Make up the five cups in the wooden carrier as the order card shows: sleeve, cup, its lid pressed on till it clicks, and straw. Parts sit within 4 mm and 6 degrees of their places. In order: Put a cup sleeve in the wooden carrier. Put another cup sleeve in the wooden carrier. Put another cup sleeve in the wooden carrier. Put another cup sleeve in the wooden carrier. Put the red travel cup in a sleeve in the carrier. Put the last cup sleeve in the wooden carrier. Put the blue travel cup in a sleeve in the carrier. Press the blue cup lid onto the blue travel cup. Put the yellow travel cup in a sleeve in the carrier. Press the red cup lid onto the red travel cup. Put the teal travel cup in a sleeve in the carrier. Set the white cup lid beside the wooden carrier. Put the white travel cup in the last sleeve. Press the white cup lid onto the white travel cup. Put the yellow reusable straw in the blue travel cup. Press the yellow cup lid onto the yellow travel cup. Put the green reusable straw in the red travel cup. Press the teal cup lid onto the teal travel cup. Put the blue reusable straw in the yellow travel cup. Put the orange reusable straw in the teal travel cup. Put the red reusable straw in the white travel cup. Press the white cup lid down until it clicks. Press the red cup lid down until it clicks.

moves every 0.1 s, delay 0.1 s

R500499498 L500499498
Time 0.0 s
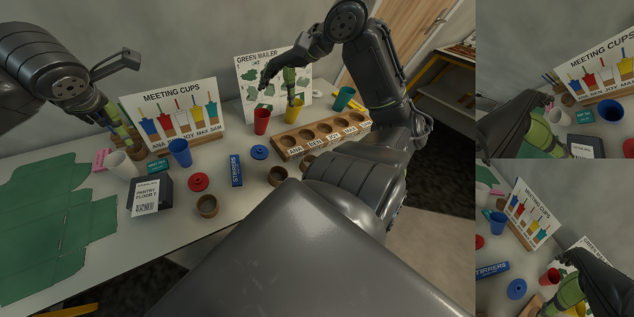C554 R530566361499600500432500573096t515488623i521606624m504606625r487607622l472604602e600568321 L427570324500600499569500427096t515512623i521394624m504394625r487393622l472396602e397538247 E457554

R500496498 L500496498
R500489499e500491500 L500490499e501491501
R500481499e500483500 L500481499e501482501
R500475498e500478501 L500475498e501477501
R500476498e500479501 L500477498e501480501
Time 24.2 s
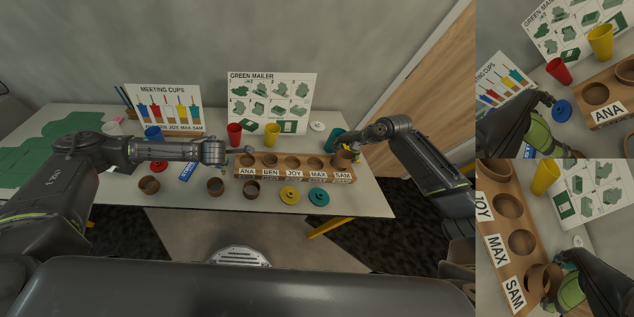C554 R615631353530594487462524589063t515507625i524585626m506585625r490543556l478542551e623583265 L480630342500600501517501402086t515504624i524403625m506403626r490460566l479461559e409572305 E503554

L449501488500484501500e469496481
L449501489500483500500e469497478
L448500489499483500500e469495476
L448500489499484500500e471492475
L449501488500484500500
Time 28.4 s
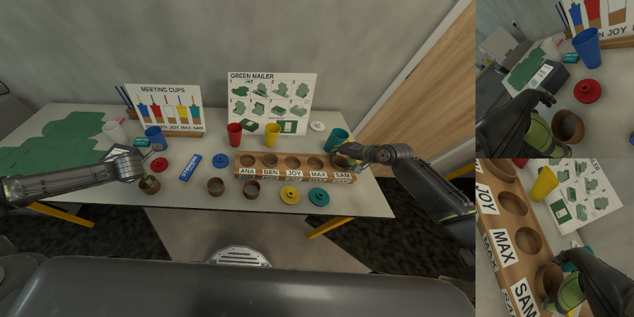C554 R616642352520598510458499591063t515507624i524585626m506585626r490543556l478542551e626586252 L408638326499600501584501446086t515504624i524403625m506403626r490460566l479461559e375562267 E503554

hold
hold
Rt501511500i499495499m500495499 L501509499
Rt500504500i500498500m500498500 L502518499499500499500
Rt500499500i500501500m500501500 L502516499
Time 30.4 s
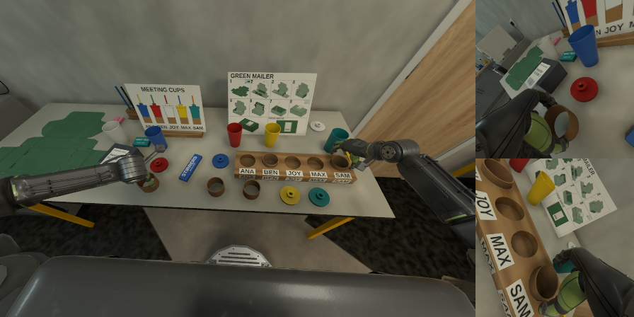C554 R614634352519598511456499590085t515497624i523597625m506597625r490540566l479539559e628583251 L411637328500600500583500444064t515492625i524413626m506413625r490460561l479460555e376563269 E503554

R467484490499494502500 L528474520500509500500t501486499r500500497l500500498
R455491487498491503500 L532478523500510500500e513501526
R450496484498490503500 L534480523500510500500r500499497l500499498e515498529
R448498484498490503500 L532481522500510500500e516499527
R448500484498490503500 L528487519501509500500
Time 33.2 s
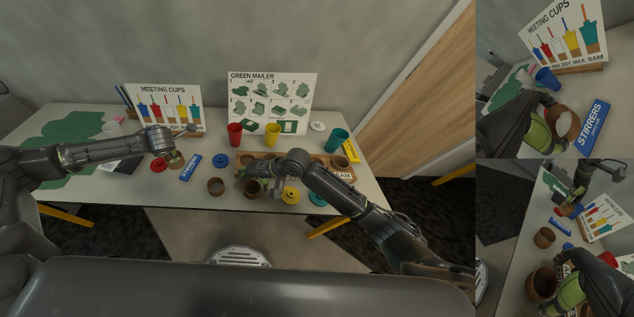C554 R518638323500600500411500546086t515496624i523598625m506598625r490540566l479539560e599607270 L435627345500600500566500425063t515492624i524413626m506415625r490457556l478459551e387565288 E503554

hold
hold
R499506497499500500500
R498513496
R499515497
R500513498
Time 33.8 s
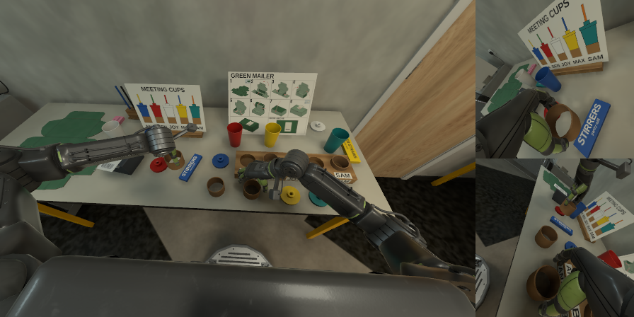C554 R517642322500600499411500546086t515496624i523598625m506598625r490540566l479539560e599608269 L435627345500600500566500425063t515492624i524413626m506415625r490457556l478459551e387565288 E503554

R501508498
R500502499
hold
Rt500506500i500494500m500493500
R501499499t500512500i500488500m500487500
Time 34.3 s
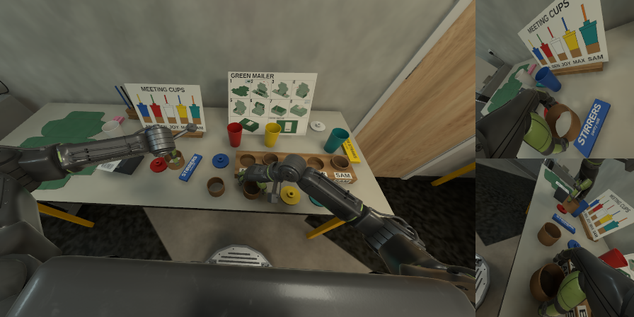C554 R517645322500600499411500546086t515496624i523598625m506598625r490540566l479539560e599608268 L435627346500600500566500425063t515492624i524413626m506415625r490457556l478459551e387565288 E503554

Rt500512500i500488500m500488500
Rt500503500i500501500m500498500
Rt500505500i500499500m500499500r500500499l500501499
Rt500511500i500496500m500496500r500500497l501501498
R501497499t501514500i500492500m500493500l501500497 L502497499500501500500
R501486499m500492499r500500497l501500497 L509490500500503500500
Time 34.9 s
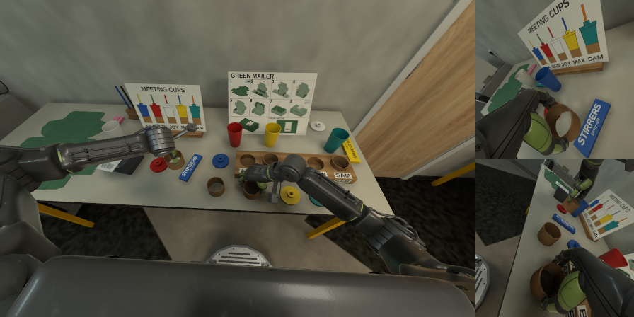C554 R517645322500600499411500546065t515507624i524588625m506588625r490540564l479539558e599608268 L435627345500600500566500425063t515492624i524413626m506415625r490457556l478459551e387565288 E503554

R503474500500502500500t501514499i499492500m500490499r500500497 L519484502499506499500
R511466503500506500500r500500497l501500498 L534486504497511498500
R520465506500511500500r500500497l500500498 L547491505496515498500e521499523
R531471509500515500500t500515499m500492499r500500497l500500498 L554496506496517498500e527501526
R539479511500517500500 L555500506496517498500e531503526
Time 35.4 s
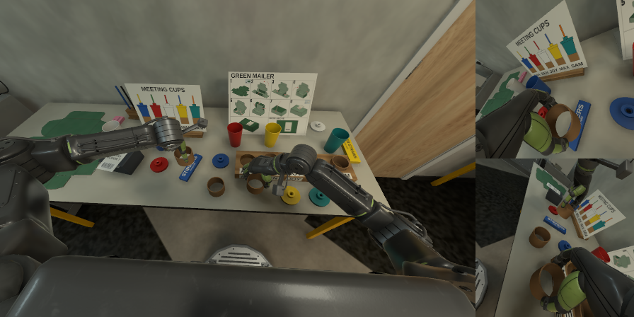C554 R523630324500600500417500556064t515508624i523586626m506586625r490540560l479539554e604603270 L452622348502600495550494414063t515492624i524413626m506415625r490457556l478459551e397565298 E503554

R545485513500517500500r500501498l500501498 L555501506496518498500e532504524
R548488514500516500500 L555501506496518498500e534503523
R549488515500516500500 L555501506496517498500e537502522
R549489515500516499500r499501499l500501499 L555501506496517499500
R545492513500515499500 L555502507495518499500
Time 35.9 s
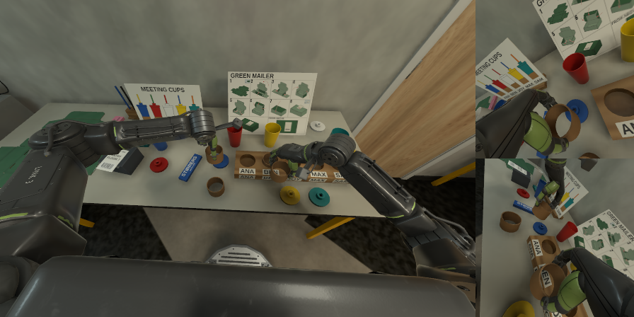C554 R549622333499600500439500579063t515508624i523586626m506586625r490541558l479540552e616595262 L482623352502599485518485403063t515492624i524413626m506415625r490457556l478459551e416566310 E503554

R538497512500513500500 L553503507495517499500
R525505508500509500500r500501499l500501499 L547505505496515499500
R514511504500506499500 L540507504497513499500e536502508
R505508500 L528510503498510499500e528502505
L517511502499506500500
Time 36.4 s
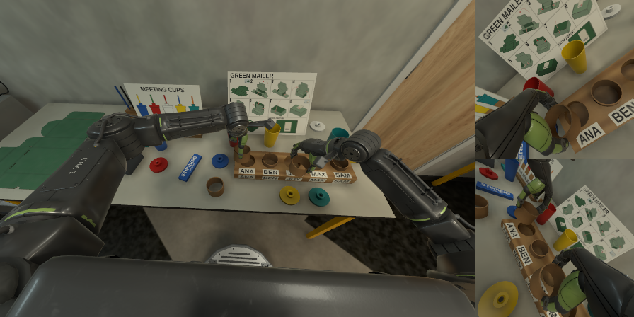C554 R564624338500600499455501589063t515508624i523586626m506586625r490542556l478542551e619593257 L508627355497597477490477403063t515492624i524413626m506415625r490457556l478459551e435567316 E503554

L508510500500503500500
R498498499 L504506499
L502502499t502486500m500505500
L501500499500500499500
hold
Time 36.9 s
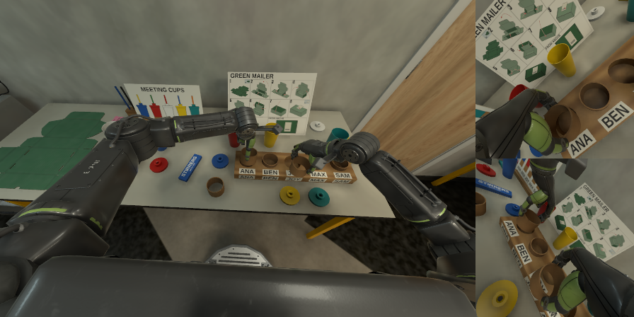C554 R564625337500600500455501589063t515508624i523586626m506586625r490542556l478542551e619593257 L512631356496597476486476404063t515492624i524413626m506415625r490457556l478459551e439569316 E503554

hold
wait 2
L498499499
R497499499
L498499499
hold
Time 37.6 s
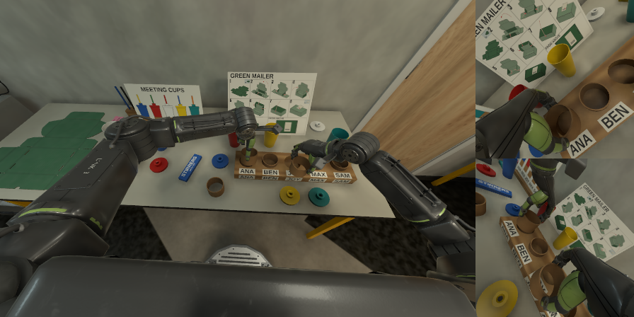C554 R563625337500600499455501589063t515508624i523586626m506586625r490542556l478542551e619593257 L512631356496597476485476404063t516492625i524413626m506415626r490457556l478459551e438569316 E503554

hold
hold
L496499501t500486499
L493501502501500498500
L494505501
L497509500
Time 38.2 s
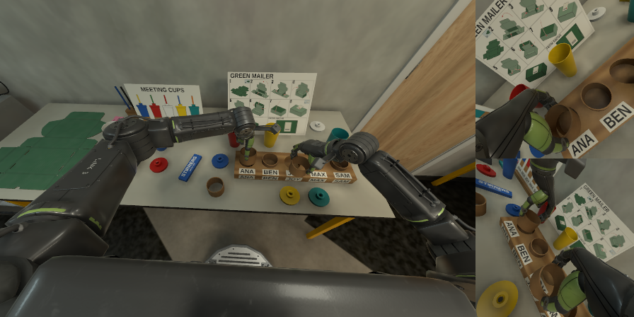C554 R563625337500600500455500589063t515508624i523586626m506586625r490542556l478542551e619593257 L511632357498597477485477404063t515492625i524413626m506415626r490457556l478459551e436570315 E503554

L499506502
L500502504
L500500505502500500500
L500500503504500499500
L499502499507500499500
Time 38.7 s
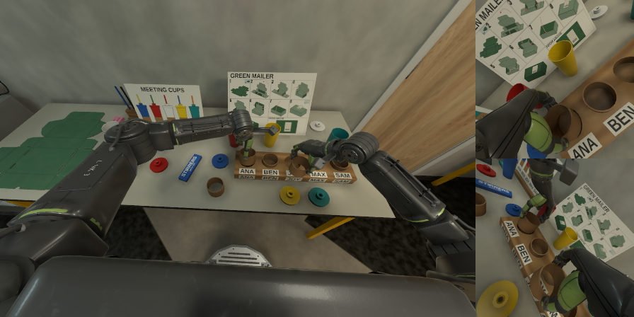C554 R563625337500600500455500589063t515508624i523586626m506586625r490542556l478542551e619593257 L511635359498598479485479403063t515492625i524413626m506415626r490457556l478459551e437572315 E503554

L498504496509500499500
L497506494510500498500
L497508492511500498500
L498512492509500498500
L498514493507500498500e497509496
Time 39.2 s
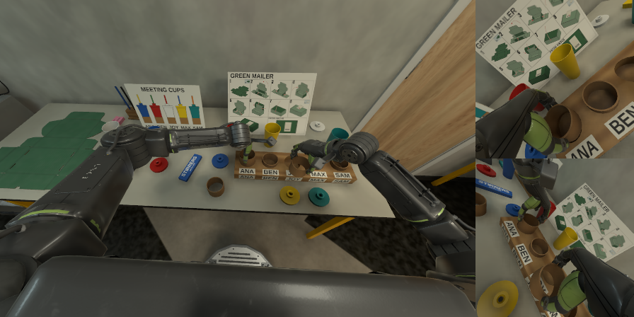C554 R563625338500600499455501589063t515508624i523586626m506586625r490542556l478542551e619593258 L510638357501600496484496401063t515492625i524414626m506415626r490457556l478459551e433576313 E503554

R499498499 L499508496
L499502497
L499500498
hold
hold
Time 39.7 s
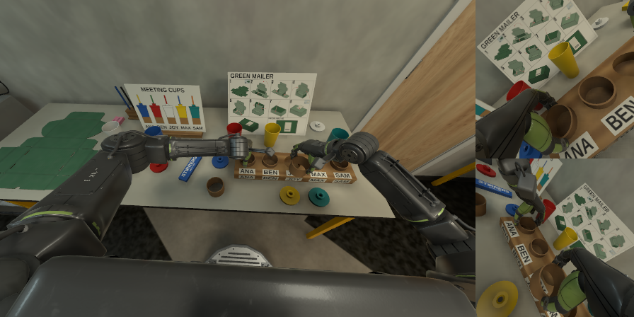C554 R563625338500600500455501589063t515508624i523586626m506586625r490542556l478542551e619593257 L510642356502600500484501401063t515492625i524414626m506415626r490457556l478459551e432578312 E503554

hold
Lt500493500i500504500m500502500
Lt500501500i500501500m500501500
Lt500502500i500498500m500498500
Lt500504500i500496500m500496500
Lt500508500i500492500m500490500r500501502l500501502
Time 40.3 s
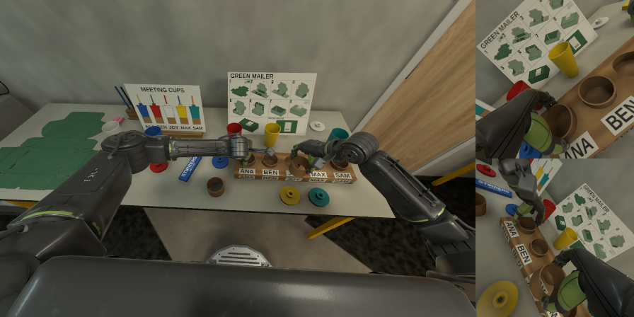C554 R563625338500600500455501589063t515508624i523586626m506586625r490542556l478542551e619593257 L510642356502600500484501401068t515494625i524411626m506413626r490457556l478459551e432578312 E503554

Li500492500r500503503l500501504
Li500496500m500495500r500501505l500501503
Lr500501503l501502503
R499495502 L499492500i500501500l501502503
R499488505498500499500 L499479500r500501505l501501503
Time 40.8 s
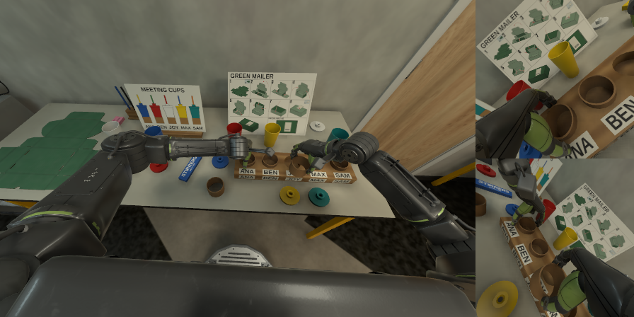C554 R563624338500600500455501589063t515508624i523586626m506586625r490542556l478542551e619593258 L510641356502600500484500401082t515502625i524404626m506405626r490459561l478461556e432577312 E503554

R499490513495500498500 L498465502t500503500i500497500m500497500
R499499525492500496500 L496456507m500497499r500500504l501500502e496476507
R498507530490500494500 L492459518500500501500e497475507
R498510530490500494500 L487469532r500500501l500500501e498480505
R499512523492500496500 L482479542500500501500e499486503
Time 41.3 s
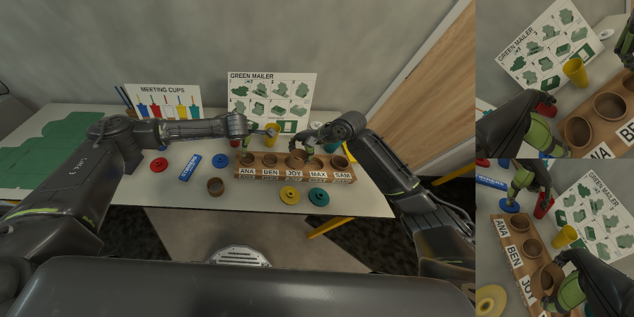C554 R564625350508598484456518588063t515508624i523586626m506586625r490542556l478542551e610593275 L507622364501600500485500401088t515505625i524401626m506402625r490460566l479461559e430566315 E503554

R500512513495500497500 L480485547500500501500e503489503
R500511506 L481491545e506491503
R499508502500500499500 L483494541501500501500
R499504500 L487500531
R499501499500500500500 L492510519
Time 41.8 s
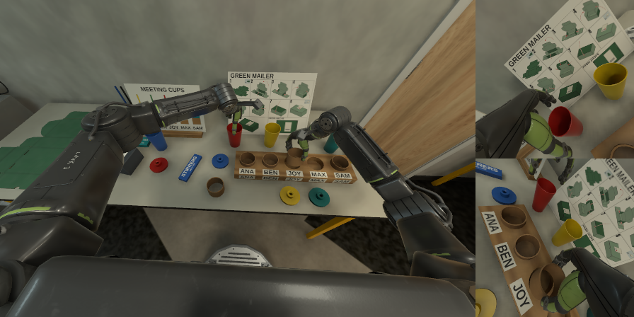C554 R564630354511597479456524587063t515508624i523586626m506586625r490542556l478542551e606593279 L498617386499600500485500401088t515505625i524401626m506402625r490460566l479461559e432562316 E503554

R499500499 L495513508
L498506502
R499498499
hold
hold
